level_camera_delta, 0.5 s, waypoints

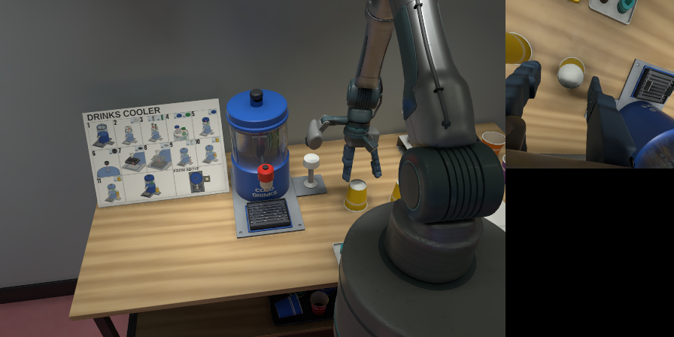R 228 817 926, -10 98 -18, -99 -12 -10, 73. Base. Camera 936, -4 64 77, 100 6 0

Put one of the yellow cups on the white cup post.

R505554501 B500500500
